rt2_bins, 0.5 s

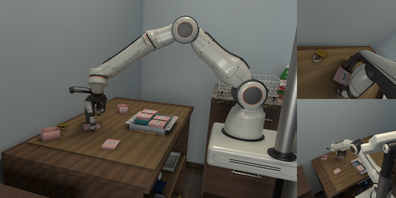R 774 24 30, 0 0 -100, 61 -79 0, 74, tips 21 19 177, 33 114 178, 9 114 178, -14 57 94, -30 55 84. Base. Camera 153 1012 459, 30 -92 -25, -95 -32 4

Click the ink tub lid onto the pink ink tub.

0 128 128 127 128 128 128 134 128 132 128 128 124 128 128 124 128 128 128 128 128 128 128 128 128 128
